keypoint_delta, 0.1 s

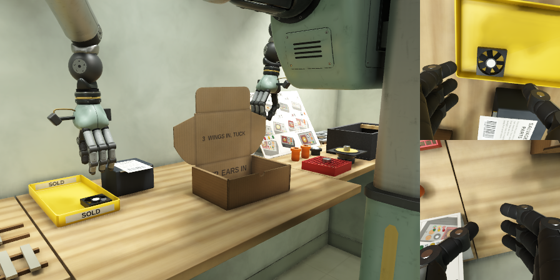R 204 130 1163, -13 99 -8, -79 -15 -59, 27, tips 0 -24 145, 23 21 146, 0 21 146, -23 22 147. L -295 202 771, 0 100 0, -68 0 73, 82, tips 0 50 145, 23 -49 147, 0 -49 147, -23 -49 146. Base. Camera 321, 0 19 98, 100 0 0

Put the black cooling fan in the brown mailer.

R500500501504501501497500496t500500500i500500500m500500500r500500500 L494531502500500507500501496t500500500i500500500r500500500
